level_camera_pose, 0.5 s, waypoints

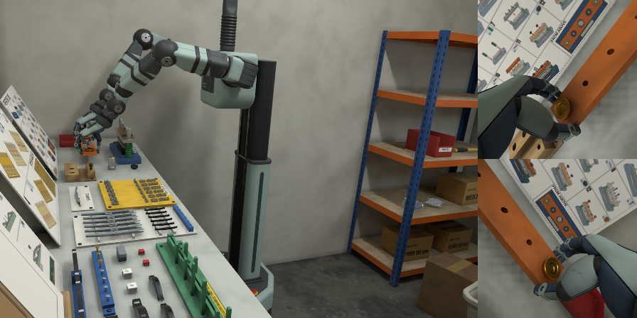R -618 415 1681, -1 100 0, -86 0 -50, 44, tips 13 8 105, 20 66 105, 6 64 105, -9 36 47. L -533 416 1491, 0 100 1, 95 0 31, 44, tips 13 -9 105, 20 -67 105, 5 -66 105, -8 -36 47. Base. Camera 470, 2 26 97, 100 -8 0
R346604670499600500414500450044t500500500i500500500m500500500r500500500 L367604623500600501595500531044t500500500i500500500m500500500r500500500 B500500500

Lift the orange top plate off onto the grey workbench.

R346611670499600500413499450030t502530494i499484497m499486495 L367612623500600500595500532030t501470493i499516497m500514496
